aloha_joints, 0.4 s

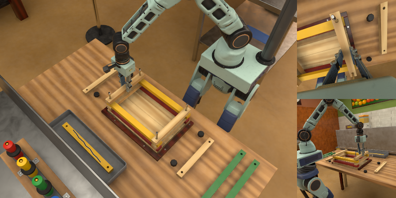R joints 33 36 -5 103 4 41 -39, 425 -298 123, 0 0 -100, -2 -100 0, 27. Torso joints 401. Base. Camera 940 347 1154, -42 -40 -81, -68 73 -1
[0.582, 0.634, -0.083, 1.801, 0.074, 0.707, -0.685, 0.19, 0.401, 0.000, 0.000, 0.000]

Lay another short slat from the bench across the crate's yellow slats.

[0.584, 0.652, -0.081, 1.803, 0.076, 0.685, -0.687, 0.00, 0.401, 0.000, 0.000, 0.000]
